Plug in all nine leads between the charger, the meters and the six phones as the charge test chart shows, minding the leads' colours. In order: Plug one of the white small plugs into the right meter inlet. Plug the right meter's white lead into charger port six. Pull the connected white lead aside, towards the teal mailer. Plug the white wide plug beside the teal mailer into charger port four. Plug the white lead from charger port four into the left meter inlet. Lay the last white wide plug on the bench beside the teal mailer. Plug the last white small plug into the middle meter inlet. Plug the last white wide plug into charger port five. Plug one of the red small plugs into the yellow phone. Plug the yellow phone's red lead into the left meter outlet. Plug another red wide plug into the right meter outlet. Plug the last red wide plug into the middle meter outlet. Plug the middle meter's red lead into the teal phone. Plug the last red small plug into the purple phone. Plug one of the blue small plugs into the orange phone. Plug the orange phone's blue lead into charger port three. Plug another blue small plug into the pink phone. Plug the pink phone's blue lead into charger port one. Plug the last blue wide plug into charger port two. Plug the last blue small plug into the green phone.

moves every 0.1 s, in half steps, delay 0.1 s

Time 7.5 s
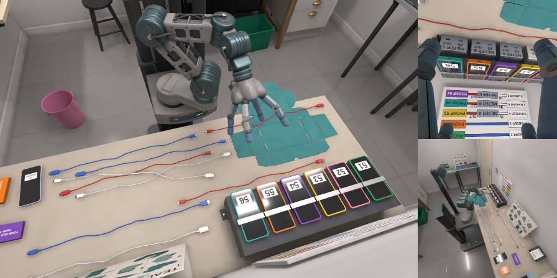C560 R544653348532571437586450487160t500407658i593500658m500593658r407500658e460609408

Re501494436
Re504492435
Re507490437
Re510490440
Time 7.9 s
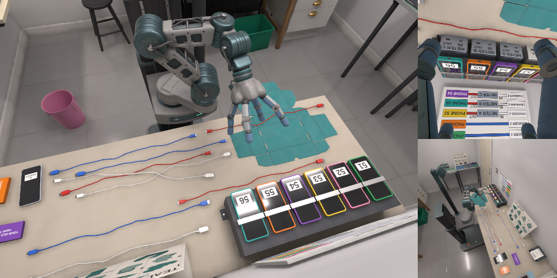C560 R544653348532571437586450487160t500407658i593500658m500593658r407500658e460607395

Re513488444
Re513486448
Re515484452
Re514484458
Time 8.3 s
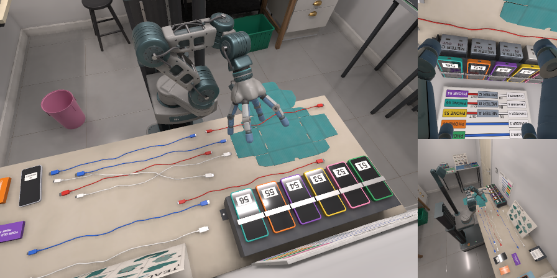C560 R544653348532571437586450487160t500407658i593500658m500593658r407500658e462605384

Re512482463
Re510480471
Re506480479
Re503480486
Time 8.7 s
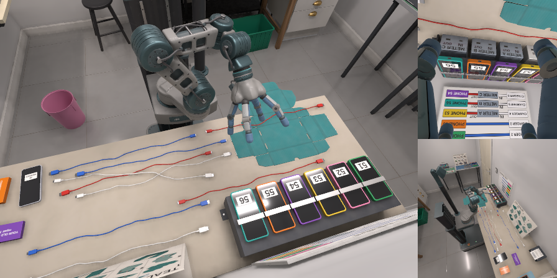C560 R544653348531571437586450487160t500407658i593500658m500593658r407500658e465601377

Re500478491
hold
Re495484502
R500500500t500503500i497500500m500497500r503500500e493482505
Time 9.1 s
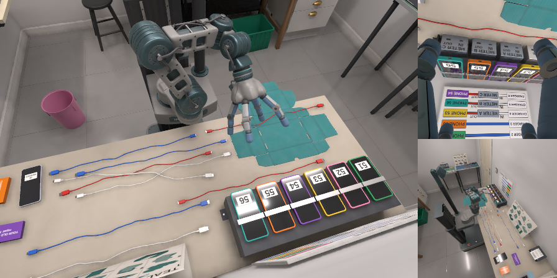C560 R544653348531571437586450487160t500407658i593500658m500593658r407500658e465597376

R481502497501502498500t500512500i488500500m500488500r512500500e482488500
R463504497502504496500t500512500e469498491
R455506495503510495500t500511500i489500500m500489500r511500500e468500488
R456508494504516493500t500511499i489500499m500490499r510500499e476498495
